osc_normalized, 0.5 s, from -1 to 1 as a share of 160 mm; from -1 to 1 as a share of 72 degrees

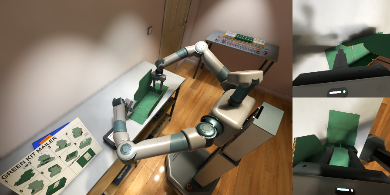R 648 -43 940, 0 0 -100, -97 -25 1, 59. L 618 297 908, 8 -52 -85, 23 -82 53, 0. Base. Camera 53 751 1845, 47 -50 -73, -71 -71 4

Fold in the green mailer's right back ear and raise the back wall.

[0.003, -0.002, 0.002, 0.000, 0.000, 0.000, -0.01, 0.181, -0.100, -0.078, -0.018, -0.001, 0.000, 1.00, 0.000, 0.000, 0.000]
